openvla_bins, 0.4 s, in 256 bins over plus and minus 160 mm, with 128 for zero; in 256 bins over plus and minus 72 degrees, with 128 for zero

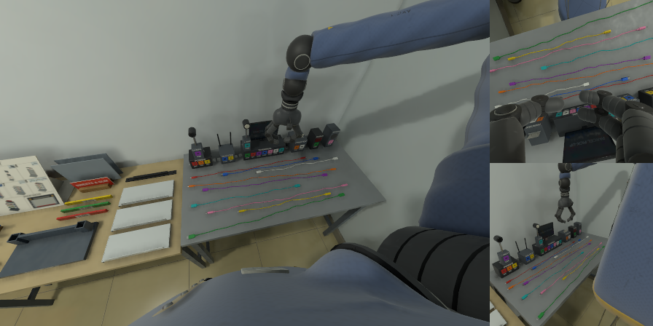R 168 -99 756, 0 64 77, -99 -9 7, 21, tips 0 -23 159, 15 21 160, -15 21 160. Base. Head -12 50. Camera 1617, 0 -64 -77

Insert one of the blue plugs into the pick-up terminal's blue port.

185 138 182 129 146 148 36 128 128 128 128 128 128 128 128 128 128 128 128 128 128
